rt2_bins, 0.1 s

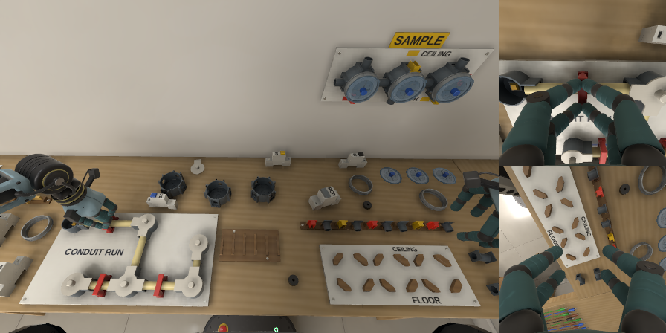R 298 -441 1072, 0 0 -100, 94 -35 0, 49, tips 18 -33 131, 19 33 131, -19 33 131, -19 -33 131. L 381 408 908, 1 0 -100, -1 -100 0, 0, tips 19 6 131, 19 -8 131, -19 -8 131, -19 6 132. Base. Head 0 52. Camera 127 0 1476, 61 0 -79, 0 -100 0

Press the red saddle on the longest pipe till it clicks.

0 128 127 128 128 128 128 142 128 128 128 128 128 128 128 128 128 128 128 128 128 128 126 129 128 128 254 128 126 127 128 131 127 128 130 127 128 124 126 128 128 128 128 128
